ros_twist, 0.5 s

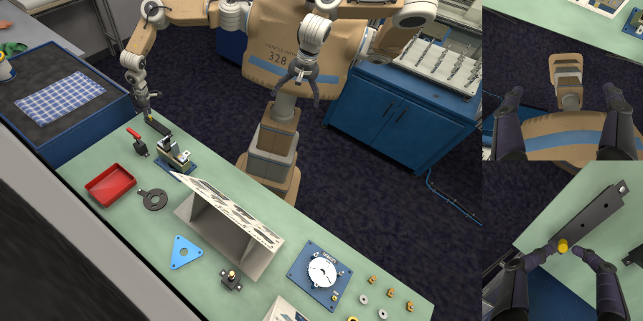R 242 -623 55, 0 0 -100, 91 42 0, 29, tips 0 -23 146, 0 23 147. L 281 38 416, 0 0 -100, 0 -100 0, 126, tips 0 75 146, 0 -74 147. Base. Camera 989 41 1004, -56 -13 -82, -31 95 6

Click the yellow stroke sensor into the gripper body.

right_twist: {linear: {x: 0.000, y: 0.001, z: -0.021}, angular: {x: 0.00, y: 0.00, z: 0.00}}
right_gripper: {position: 0.013}
right_thumb: {thumb_x: 0.000, thumb_y: 0.017, thumb_z: -0.001}
right_index: {index_x: 0.000, index_y: -0.020, index_z: 0.000}
left_twist: {linear: {x: 0.000, y: 0.000, z: 0.000}, angular: {x: 0.00, y: 0.00, z: 0.00}}
left_gripper: {position: 0.126}
left_thumb: {thumb_x: 0.000, thumb_y: 0.000, thumb_z: 0.000}
left_index: {index_x: 0.000, index_y: 0.000, index_z: 0.000}
cmd_vel: {linear: {x: 0.000, y: 0.000}, angular: {z: 0.000}}
